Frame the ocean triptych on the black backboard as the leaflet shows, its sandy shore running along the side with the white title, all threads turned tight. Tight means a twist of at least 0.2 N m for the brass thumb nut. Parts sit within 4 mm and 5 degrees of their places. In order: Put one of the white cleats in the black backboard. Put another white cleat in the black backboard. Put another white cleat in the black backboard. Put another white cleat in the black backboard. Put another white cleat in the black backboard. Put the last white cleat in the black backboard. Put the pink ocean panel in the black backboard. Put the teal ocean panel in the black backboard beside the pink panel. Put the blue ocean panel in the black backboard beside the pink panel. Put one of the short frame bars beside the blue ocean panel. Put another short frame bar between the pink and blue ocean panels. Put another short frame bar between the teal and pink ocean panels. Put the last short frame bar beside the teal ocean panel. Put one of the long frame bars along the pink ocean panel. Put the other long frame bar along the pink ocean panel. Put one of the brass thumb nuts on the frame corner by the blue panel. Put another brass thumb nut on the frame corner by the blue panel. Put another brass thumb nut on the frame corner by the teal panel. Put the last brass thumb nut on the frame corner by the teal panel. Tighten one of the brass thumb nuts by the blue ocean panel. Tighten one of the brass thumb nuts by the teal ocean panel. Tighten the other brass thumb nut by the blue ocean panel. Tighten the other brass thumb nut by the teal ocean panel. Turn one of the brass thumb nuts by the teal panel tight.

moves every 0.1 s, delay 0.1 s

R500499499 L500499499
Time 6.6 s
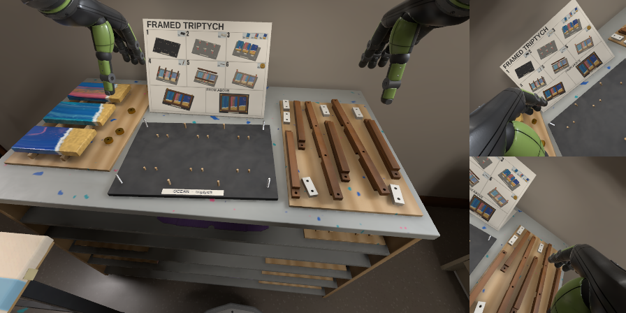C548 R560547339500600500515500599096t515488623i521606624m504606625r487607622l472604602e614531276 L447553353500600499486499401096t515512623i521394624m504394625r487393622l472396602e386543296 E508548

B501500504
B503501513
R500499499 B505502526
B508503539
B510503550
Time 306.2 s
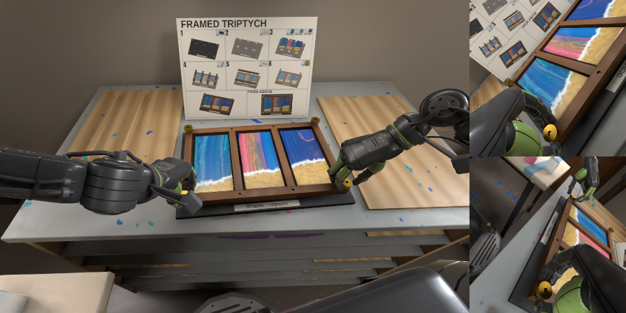C550 R567612325501600500401501484027t514526624i524567625m506568626r490540561l478540554e628558267 L470613316500600500480500402027t515474624i523433625m506431625r491460558l478459552e393532280 E484550

R499499500500449500500r500500502l501499504 L499500499500449500500r499499504l500500503e545505531
R498499499500449500500i500499500m500499500r500500504l500500503e480482545 L499500498500448501500t500498500i500502500m501503500r499500507l501501506
R498499498500449500500t501505499i500497500m500497499r500500503l500500501 L500500498500448501500t500496500i500501500m500502500l501501504
R499498499500452500500t501503500i500498500m500496500l500500501 L500500498499452500500t500497500i500502500m500503500
R499499499500472499500t500504500i500495500m500495500 L499500497499472500500t500496500i500504500m500505500l500500501
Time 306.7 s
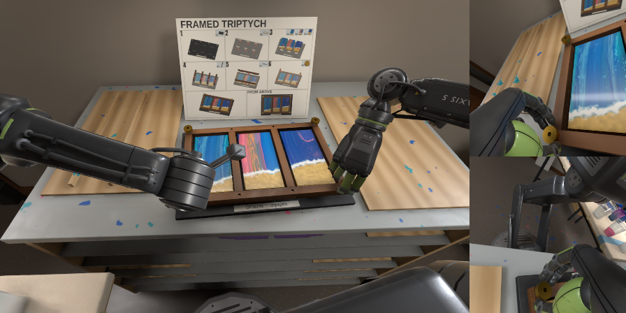C550 R567613325500600500456500410024t515527624i524566625m506566625r490540566l479539559e619549291 L470613316501600501569500428023t515472624i523434625m506434625r490460565l479461559e414537295 E484550

R499498499500497499500t500498500m500496500 L499499497499497501500t500501500e506497501
R500499498501523500500i500495500m500499500e509503485 L500499498500523501500i500504500m500499500e490489494
R500499498501542500500t500504499i499499499m500498499 L500500498500541500500t500498500i500499500m500502499
R500498499500550500500t501510498i499498499m500496498r500501498l500500498 L500499498500550500500t500493498i500502499m500504498r500500499l500500499e462489480
R499499500500551500500t501514497i499496498m500493497r500500497l501500497 L499499498500551501500t501488497i499504498m500507497r500500497l500500497
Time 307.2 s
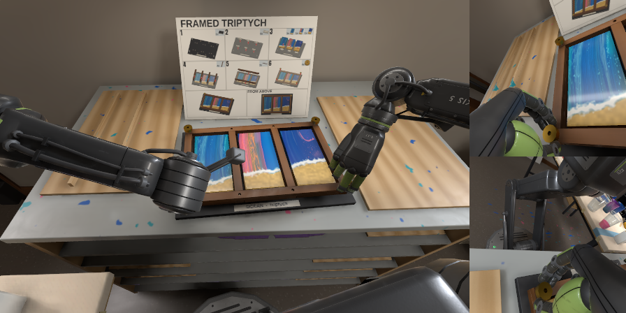C550 R567612325501600500434501425020t515528624i524562625m506564626r490540566l479539560e620549289 L470613316500600500548500412021t515471624i524436625m506435625r490460566l479461560e413536294 E484550

R499499500501551500500t501510498i499496499 L499499499500551500500t501487496i499506498l501500497e458492471
R500498499501551500500t500507498i499497499m500495498r500500497l501501497 L499499499499552500500m500507498r500500497
R500498499500551500500r500500497 L498499499500552500500r500500497l501499498e467492469
R500499499500549500500l500500498 L499499499500550500500t500489497l501500498
R500499499500537501500i500497499r499500497l500500498e502512467 L499499499500537499500r500500497l500500498
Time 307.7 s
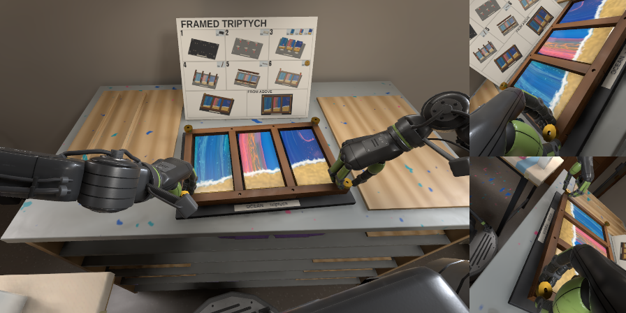C550 R567612325501600499401501511019t515530624i523563625m507564625r491540561l479540555e628560265 L470613316499600500455499411018t516469624i523436625m506436625r490460561l479460556e392532279 E484550

R500498499500522501500 L499499499500522499500r500499497l500500498
R500498499500515500500t500506499m499494498r500501497l500501498 L499499500500515499500
R499499499500513500500t500507499r500501498l500501498 L499499499499513499500t499493498i500503499m500505498r500499497l500499498e509482499
R499498499500513500500r500501498 L499499499499513500500l500499498
R500498499500513500500r500501499l500501499 L500499498500513500500r500499498
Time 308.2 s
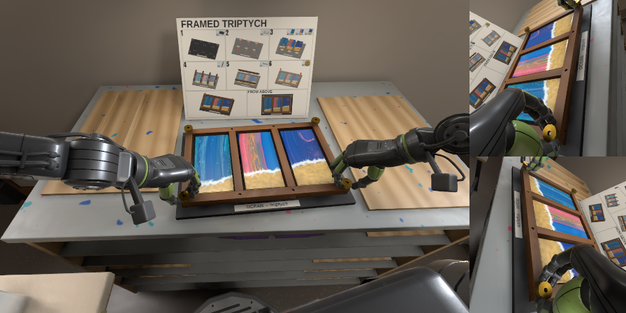C550 R567612325500600499413500548019t515530624i524562625m506564625r490541557l479540552e629563254 L470613316500600499424500435019t516470624i524436625m506436625r490459558l479460553e392524275 E484550

R500499499500513500500t501507498r500501499l500501499e499504492 L499499499500513500500l500499499e517480502
R500499499500512499500r500501499 L499499499500512500500
Rr499501499 Li499502500r499498499l500499499e505495501
R499498499500502500500
Rt500508498i499496499m500494498r500501499
